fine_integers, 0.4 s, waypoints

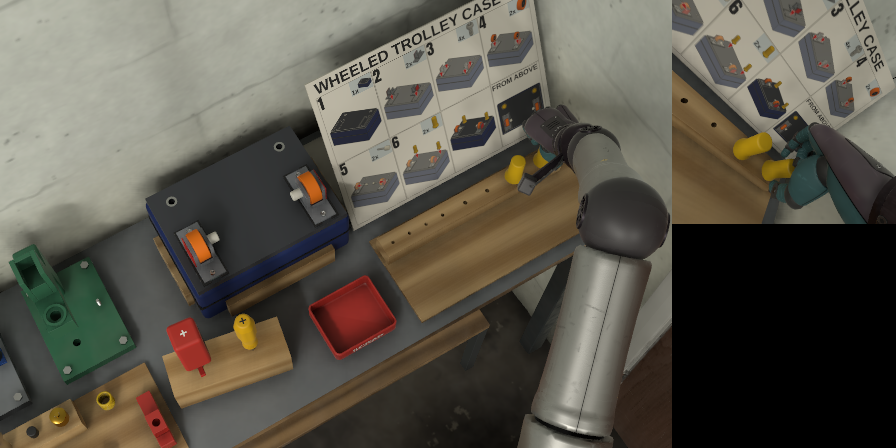R 676 -209 835, 8 -22 -97, 94 35 0, 23, tips 15 20 124, 15 73 125, 7 44 74, -10 40 66, -21 39 60. Base. Camera -82 262 2330, 42 -6 -91, -17 -99 -1
67598,-20917,83525,16709,24136,-2022,2335,1492,2035,12439,1501,7343,12534,664,4396,7415,-980,4028,6577,-2143,3888,5959,0,0,0

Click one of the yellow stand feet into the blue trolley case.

67605,-20921,83525,16704,24138,-2023,1085,1503,2937,12441,1510,6465,12540,660,4378,7435,-990,4044,6477,-2120,3889,5971,-5,5,-1
